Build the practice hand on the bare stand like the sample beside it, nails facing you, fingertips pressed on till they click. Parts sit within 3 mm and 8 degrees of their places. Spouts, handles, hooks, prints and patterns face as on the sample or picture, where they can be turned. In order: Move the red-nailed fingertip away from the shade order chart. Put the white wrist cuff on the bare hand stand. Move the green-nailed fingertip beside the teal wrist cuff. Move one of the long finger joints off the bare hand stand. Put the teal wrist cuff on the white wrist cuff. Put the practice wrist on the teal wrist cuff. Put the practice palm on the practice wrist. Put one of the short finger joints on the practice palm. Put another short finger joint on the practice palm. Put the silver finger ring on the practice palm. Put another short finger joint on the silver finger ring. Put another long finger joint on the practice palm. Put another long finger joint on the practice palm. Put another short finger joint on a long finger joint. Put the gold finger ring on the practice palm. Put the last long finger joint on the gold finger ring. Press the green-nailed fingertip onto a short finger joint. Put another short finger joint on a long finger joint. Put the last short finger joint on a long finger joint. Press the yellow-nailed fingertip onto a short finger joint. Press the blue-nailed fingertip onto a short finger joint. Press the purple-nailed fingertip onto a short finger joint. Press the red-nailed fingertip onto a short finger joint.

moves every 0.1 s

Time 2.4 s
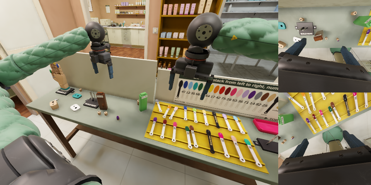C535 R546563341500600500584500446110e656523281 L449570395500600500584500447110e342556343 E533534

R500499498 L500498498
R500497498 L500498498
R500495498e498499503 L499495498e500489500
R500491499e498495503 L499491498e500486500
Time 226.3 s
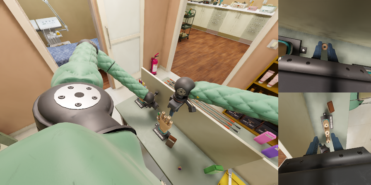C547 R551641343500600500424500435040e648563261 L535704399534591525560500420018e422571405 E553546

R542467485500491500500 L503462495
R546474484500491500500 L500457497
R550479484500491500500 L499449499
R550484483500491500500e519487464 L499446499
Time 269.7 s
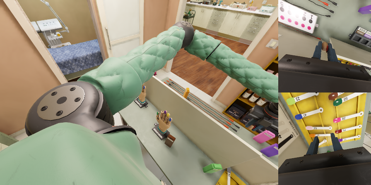C546 R634682241500600500419500442038e652587123 L642636319501600500569500427018e545545389 E553546

L453473517500520501500
L450475518500521501500
L449479518500521501500e461489522
L449483518500521501500e461490520
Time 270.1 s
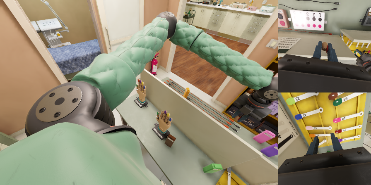C546 R634682241500600500419500442038e652588122 L625627325500600500547500412018e527539400 E553546

L447484519500521500500e456491520
L446487519500521500500
L447489518500520501500
L447491519500520501500
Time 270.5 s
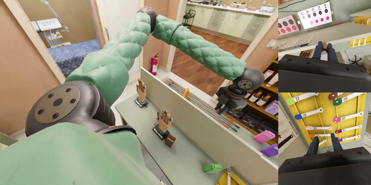C546 R635682241500600500419500442038e653588122 L600621334501600500513500401018e506536409 E553546

L447494519500520501500e450500514
L447496519500521501500e448499512
L446496519500521501500e447501509
L445497519500521500500e441505508
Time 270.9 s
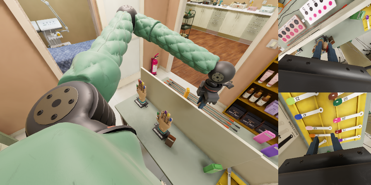C546 R635682241500600500419500442038e653588122 L578620342500600500482500402018e481535414 E553546

L446498519500520500500e441506505
L447501519500520501500e442508502
L448504519500521501500e441510499
L450512518500521500500e443512496
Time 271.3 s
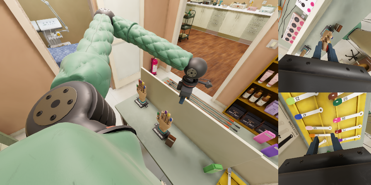C546 R635682241500600500419500442038e653588122 L558620349500600500456500410018e454538415 E553546

L453521516501520500500e447515495
L460533513501521500500
L470542510500521501500
L483544506500519501500
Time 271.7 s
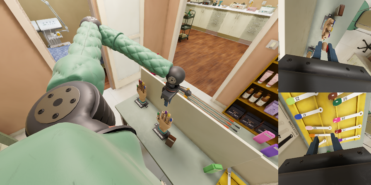C546 R636683241500600500419500442038e654588122 L541637356500600500428500430018e435546412 E553546

L491543503500517500500
L497533500501510500500e511509503
R499499499 L499521499e513503503
L499510499500501500500e509502502
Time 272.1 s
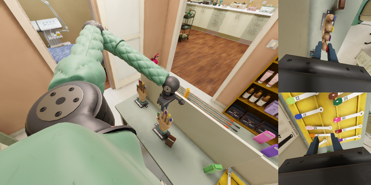C546 R635683241500600500419500442038e653588122 L540650356500600500420500440018e436551413 E553546

hold
hold
hold
hold
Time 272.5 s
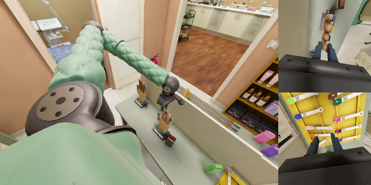C546 R635682241500600500419500442038e654588122 L540650356500600500420500440018e436551413 E553546

hold
L500499498
L501499498
L500499498
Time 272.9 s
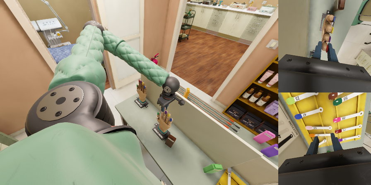C546 R635683241500600500419500442038e654588122 L540650356500600500420500440018e436551413 E553546

hold
hold
hold
L499503499500501500500
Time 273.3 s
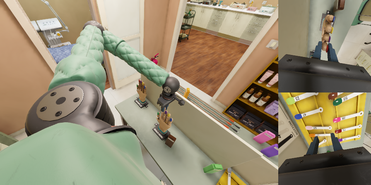C546 R635682241500600500419500442038e654588122 L540650356500600500420500440018e436551413 E553546

L498507498500502500500
L498508498500502499500
L499508499
L499508499
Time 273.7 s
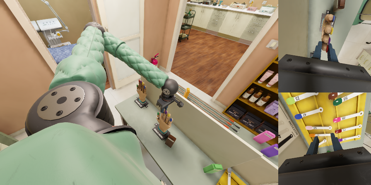C546 R635682241500600500419500442038e654588122 L540653356500600500419500442018e437553413 E553546

L499509498500500500500
L500511498
L500511499
hold
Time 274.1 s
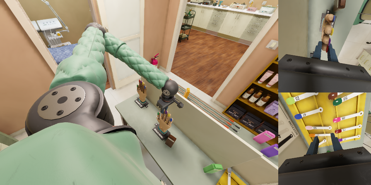C546 R636683241500600500419500442038e654588123 L540655356500600500418500442018e438553414 E553546

hold
L499507499
L499503499
L499499498
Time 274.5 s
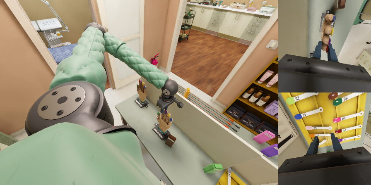C546 R636683241500600500419500442038e654588123 L540655356500600500418500442018e438553413 E553546

L499496498
hold
L499496499
hold
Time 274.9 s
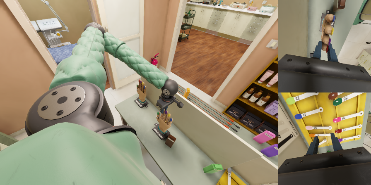C546 R635682241500600500419500442038e654588122 L539654355500600500419500442018e437553413 E553546

hold
hold
hold
L500500499
L500502499
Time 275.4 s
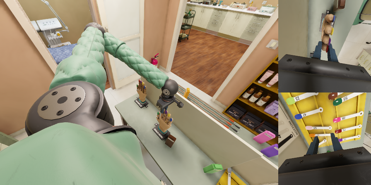C546 R635682241500600500419500442038e654588122 L540654355500600500419500442018e437553413 E553546

hold
hold
L499500499500500500512
hold
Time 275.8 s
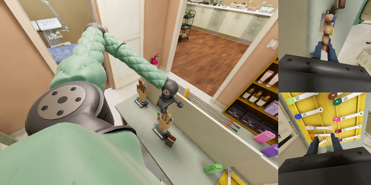C546 R635682241500600500419500442038e654588122 L540655356500600500418500442018e437553413 E553546

hold
hold
hold
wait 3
L499496499
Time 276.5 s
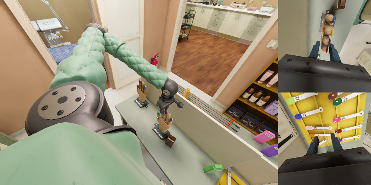C546 R635682241500600500419500442038e654588122 L540655356500600500419500442030e437554413 E553546

L499490499
L499483499e502492501
L500477499
L499477499
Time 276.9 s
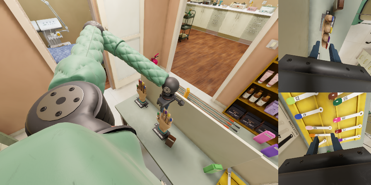C546 R635682241500600500419500442038e654588122 L540650355500600500419500442030e436551413 E553546

L499482500
L499489500
hold
hold
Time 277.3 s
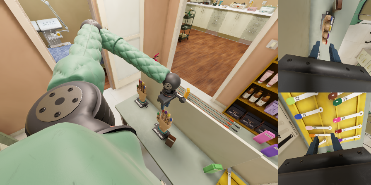C546 R636683241500600500419500442038e654588122 L540644356500600500419500442030e434550412 E553546

hold
L499499499500500500470
hold
hold
hold
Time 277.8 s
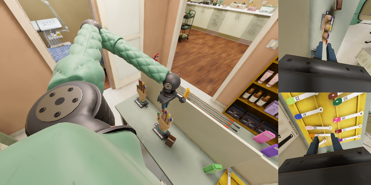C546 R635683241500600500419500442038e654588122 L540644356500600500419500442002e434550412 E553546

hold
hold
L501500500
L502502501
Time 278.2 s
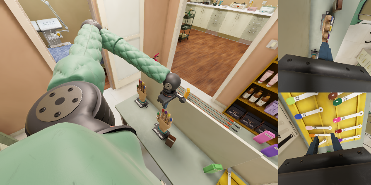C546 R635683241500600500419500442038e654588122 L540644356500600500419500442000e434550412 E553546

L502505501
L500507500
L499508499
L499507499
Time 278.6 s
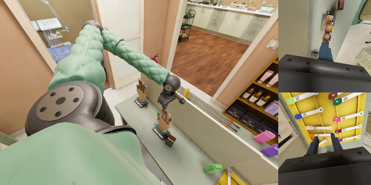C546 R635683241500600500419500442038e654588122 L541648356500600500419500442000e436551413 E553546

L499507499
L499507499
L499511499
L499514499
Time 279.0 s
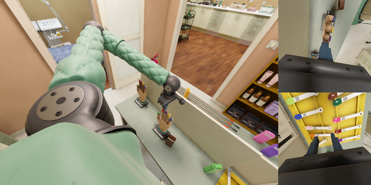C546 R636683241500600500419500442038e654588123 L541649357500600500419500442000e437551414 E553546

L499515499
L499516499
Le510503502
hold
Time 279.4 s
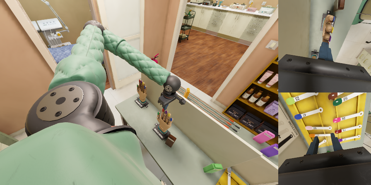C546 R636683242500600500419500442038e655588124 L542649357500600501418500442000e438551414 E553546

hold
hold
L499511499
L498505499
L498497499
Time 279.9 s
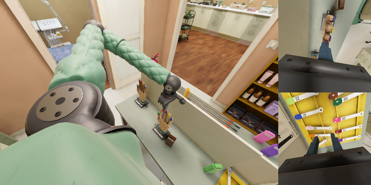C546 R636683242500600500419500442038e654588123 L541648357499600500418500442000e437550414 E553546

L499488498
L499484498
L498485498
hold
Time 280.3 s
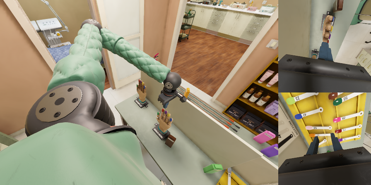C546 R635682241500600500419500442038e654588122 L541643356500600500418500442000e434549412 E553546

hold
hold
L500499500
L499498500500500500540
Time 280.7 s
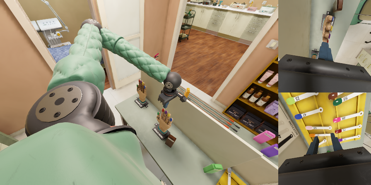C546 R636682241500600500419500442038e654588122 L541643356500600500419500442000e434549412 E553546

L499491499
L498482500
L494470505e490488497
L490463510e481489494
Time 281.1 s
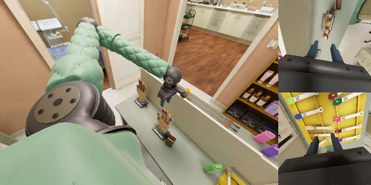C546 R635683241500600500419500442038e653588122 L539634358500600500419500442040e430548411 E553546

L484467518e470493491
L480478523e466501489
L483487522
L488495516
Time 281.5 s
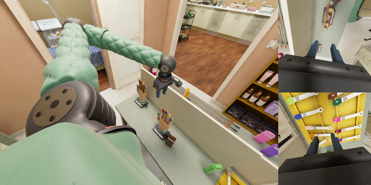C546 R636682241500600500419500442038e654588123 L533626367500600500419500442040e416546407 E553546

L495498508
L498499502
hold
hold
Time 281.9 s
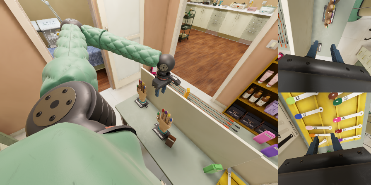C546 R636683241500600500419500442038e654588122 L532626368500600500419500442040e413547405 E553546

hold
hold
L499499498
L499499498
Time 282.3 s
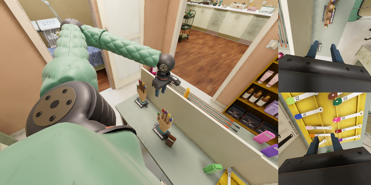C546 R636683241500600500419500442038e654588122 L532626368500600500419500442040e413547405 E553546

hold
hold
hold
hold
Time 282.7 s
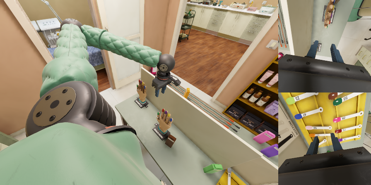C546 R636683241500600500419500442038e654588122 L532626368500600500419500442040e413547405 E553546

hold
hold
hold
hold
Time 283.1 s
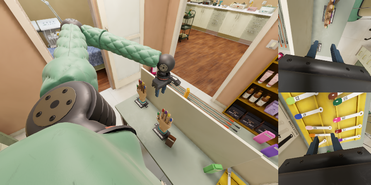C546 R636683241500600500419500442038e654588122 L532626368500600500419500442040e413547405 E553546

done
